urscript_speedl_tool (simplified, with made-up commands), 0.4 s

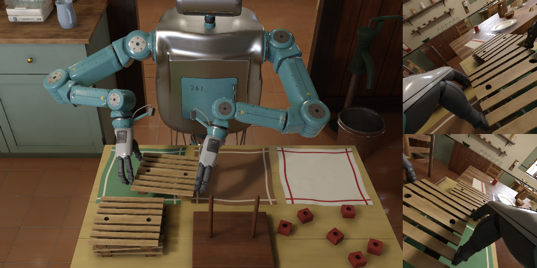R -206 902 952, 23 97 -4, -19 1 -98, 93, tips 12 -7 124, 20 101 126, 4 101 125. L 0 903 923, -23 97 2, 8 0 100, 95, tips 16 9 124, 22 -101 125, 4 -101 125. Base. Camera 1779, 0 62 78, 100 0 0

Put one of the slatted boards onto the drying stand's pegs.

right: speedl(in_tool([0.035, 0.019, -0.029, 0.01, 0.00, -0.03]), a=5)
right: rq_move(42)
right: set_thumb([-0.007, 0.010, 0.001])
right: set_index([-0.001, -0.008, 0.001])
right: set_middle([0.000, -0.004, 0.000])
left: speedl(in_tool([-0.015, -0.014, -0.040, 0.00, 0.00, -0.03]), a=5)
left: rq_move(6)
left: set_thumb([0.000, 0.000, 0.000])
left: set_index([0.000, 0.000, 0.000])
left: set_middle([0.000, 0.000, 0.000])
set_base([0.000, 0.000, 0.000])
